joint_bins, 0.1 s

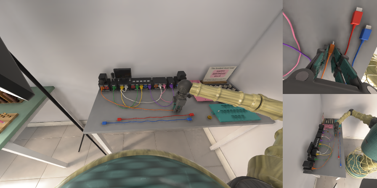R joints 79 67 92 127 -99 -88 155, 573 -303 23, -1 -4 -100, -100 9 0, 20. Torso joints 592. Base. Camera 132 -5 643, 71 -3 -71, -5 -100 0

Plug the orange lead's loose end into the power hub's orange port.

128 128 128 128 128 128 129 1 128 128 128 128
